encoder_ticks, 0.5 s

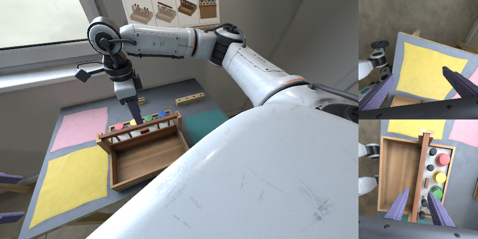R joints 91 34 -82 99 -87 99 -5, 460 -138 208, -1 0 -100, 94 -35 0, 50. L joints 74 53 -74 83 95 -89 -57, 501 284 122, -7 -25 -96, 99 6 -9, 128. Torso joints 346. Base. Head -42 50. Camera 127 -52 551, 48 -43 -77, -67 -74 0
3089,2435,1116,3171,1056,3172,1996,50,2894,2651,1210,2998,3129,1036,1403,128,346,0,0,2048,1570,2618

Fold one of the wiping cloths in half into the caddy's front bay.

3089,2435,1117,3172,1057,3172,1996,50,3047,2553,1036,2939,3098,1045,1238,128,347,0,0,2048,1570,2618
